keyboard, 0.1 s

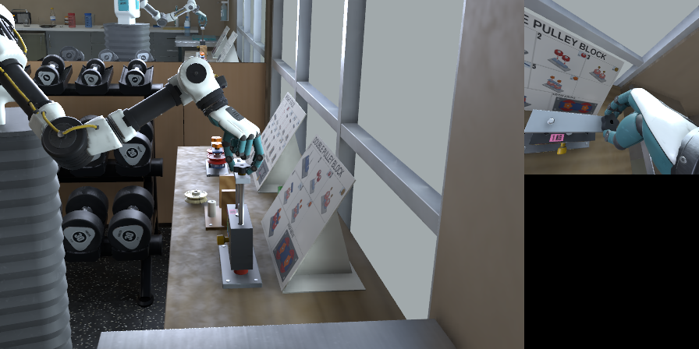R -36 390 1311, 0 100 1, 94 0 -33, 23, tips 11 27 124, 25 64 126, 6 66 125, -9 41 58, -21 41 52. Base. Camera 661, 1 30 95, 100 -2 0

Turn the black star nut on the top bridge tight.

> e8 x15 thumb 1 3 -1 index 0 -2 -1 middle 0 -2 -1 ring -1 0 -1 little 0 1 -1
